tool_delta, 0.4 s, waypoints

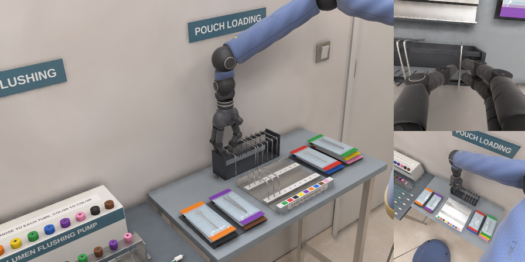R 68 753 1369, 0 100 0, -82 0 -57, 8, tips 0 -16 176, 15 14 178, -15 14 178. Base. Camera 859, -3 44 90, 100 6 0

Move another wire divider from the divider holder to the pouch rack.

R500500500500500500492t500504500i500493500m500493500 B500500500
